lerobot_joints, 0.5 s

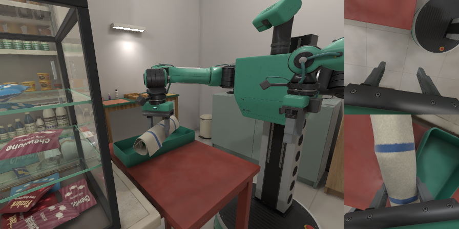R joints 96 37 -94 97 -85 88 25, 611 -161 112, 0 1 -100, 57 -82 -1, 55. L joints 117 54 -105 140 104 -82 -4, 368 197 151, 1 -1 -100, -100 -5 -1, 70. Torso joints 525. Camera 909 358 347, -55 -79 -26, -81 58 -3
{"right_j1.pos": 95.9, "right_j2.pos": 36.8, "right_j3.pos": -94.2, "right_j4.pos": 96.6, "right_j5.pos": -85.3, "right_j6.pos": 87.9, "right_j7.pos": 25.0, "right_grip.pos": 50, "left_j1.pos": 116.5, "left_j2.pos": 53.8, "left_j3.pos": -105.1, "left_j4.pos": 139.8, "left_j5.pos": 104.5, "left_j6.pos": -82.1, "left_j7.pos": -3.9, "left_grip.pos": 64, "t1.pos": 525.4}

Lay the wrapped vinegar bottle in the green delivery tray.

{"right_j1.pos": 96.4, "right_j2.pos": 46.6, "right_j3.pos": -94.5, "right_j4.pos": 103.6, "right_j5.pos": -85.7, "right_j6.pos": 88.5, "right_j7.pos": 43.5, "right_grip.pos": 43, "left_j1.pos": 116.5, "left_j2.pos": 53.8, "left_j3.pos": -105.1, "left_j4.pos": 139.9, "left_j5.pos": 104.4, "left_j6.pos": -82.1, "left_j7.pos": -3.9, "left_grip.pos": 64, "t1.pos": 525.5}
